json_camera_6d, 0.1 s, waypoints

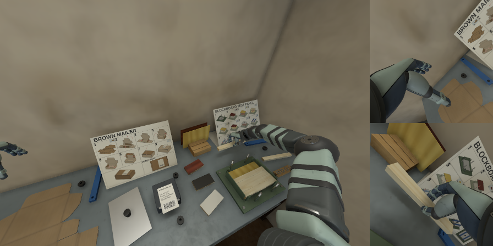R 318 137 823, -1 80 61, -40 -56 73, 19, tips 13 23 104, 20 56 105, 6 55 105, -8 35 47. L -574 135 413, 0 80 60, 38 56 -74, 81, tips 13 10 103, 18 -89 104, 3 -89 105, -11 -90 102. Base. Head -22 37. Camera 717, 0 -80 -61
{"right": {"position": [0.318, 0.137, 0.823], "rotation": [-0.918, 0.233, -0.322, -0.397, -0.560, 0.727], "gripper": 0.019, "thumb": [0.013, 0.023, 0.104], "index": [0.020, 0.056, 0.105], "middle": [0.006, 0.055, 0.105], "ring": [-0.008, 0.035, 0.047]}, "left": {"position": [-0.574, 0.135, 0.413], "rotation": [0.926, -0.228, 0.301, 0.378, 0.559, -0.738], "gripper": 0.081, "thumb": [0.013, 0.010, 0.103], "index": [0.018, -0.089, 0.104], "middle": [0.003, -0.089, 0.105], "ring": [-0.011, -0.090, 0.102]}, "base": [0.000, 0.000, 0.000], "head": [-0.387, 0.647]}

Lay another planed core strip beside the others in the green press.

{"right": {"position": [0.335, 0.132, 0.781], "rotation": [-0.921, 0.227, -0.318, -0.390, -0.553, 0.736], "gripper": 0.005, "thumb": [0.015, 0.043, 0.097], "index": [0.019, 0.046, 0.102], "middle": [0.005, 0.045, 0.101], "ring": [-0.008, 0.034, 0.048]}, "left": {"position": [-0.574, 0.135, 0.414], "rotation": [0.926, -0.228, 0.301, 0.378, 0.560, -0.737], "gripper": 0.081, "thumb": [0.013, 0.010, 0.103], "index": [0.018, -0.089, 0.104], "middle": [0.003, -0.089, 0.105], "ring": [-0.011, -0.090, 0.102]}, "base": [0.001, -0.001, 0.000], "head": [-0.388, 0.647]}
